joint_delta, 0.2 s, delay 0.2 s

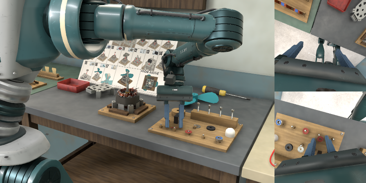R joints 85 76 -112 114 -94 88 20, 282 -389 25, -38 -13 -92, -33 94 0, 32. L joints 107 58 -87 132 -72 97 -105, 320 200 244, 0 0 -100, 0 -100 0, 110. Torso joints 384. Base. Camera -601 -594 435, 89 33 -32, 35 -93 1

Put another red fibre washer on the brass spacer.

R500499500500500500500485
